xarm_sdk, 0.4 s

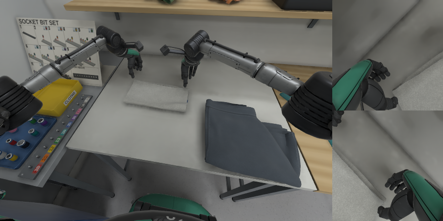R 637 23 873, -15 -2 -99, 98 13 -15, 50, tips 15 15 124, 21 79 125, 4 80 125, -13 78 122, -28 80 109. L 659 267 882, -7 1 -100, -99 14 7, 54, tips 15 -13 124, 21 -81 125, 4 -81 125, -13 -82 122, -28 -84 109. Base. Head 10 45. Camera 134 14 1286, 60 12 -79, 17 -98 -2
right.set_servo_cartesian([637.3, 22.8, 873.2, -171.6, -0.1, 97.7])
right.set_gripper_position(441)
right.move_thumb(15.2, 15.0, 124.1)
right.move_index(21.3, 79.4, 125.4)
right.move_middle(4.1, 80.1, 125.2)
right.move_ring(-12.9, 77.9, 121.8)
right.move_little(-27.7, 80.3, 109.1)
left.set_servo_cartesian([659.5, 267.1, 881.6, 175.8, 0.1, -98.0])
left.set_gripper_position(475)
left.move_thumb(15.0, -12.6, 124.2)
left.move_index(21.4, -81.3, 125.4)
left.move_middle(4.0, -81.3, 125.2)
left.move_ring(-12.5, -81.7, 121.7)
left.move_little(-27.6, -83.9, 109.3)
base.move(0.0, 0.0, 0.0)
head.move(10.0, 45.0)

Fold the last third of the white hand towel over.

right.set_servo_cartesian([631.8, 16.4, 854.7, -162.0, 0.3, 96.4])
right.set_gripper_position(296)
right.move_thumb(15.2, 21.0, 124.2)
right.move_index(21.3, 72.2, 125.4)
right.move_middle(4.1, 68.4, 124.8)
right.move_ring(-12.9, 71.6, 121.8)
right.move_little(-27.7, 74.1, 109.1)
left.set_servo_cartesian([659.6, 267.0, 881.0, 175.8, 0.1, -98.0])
left.set_gripper_position(479)
left.move_thumb(15.2, -13.0, 124.1)
left.move_index(21.3, -80.7, 125.4)
left.move_middle(4.0, -81.5, 125.2)
left.move_ring(-12.5, -81.1, 121.7)
left.move_little(-27.5, -83.1, 109.2)
base.move(-0.1, 0.0, 0.0)
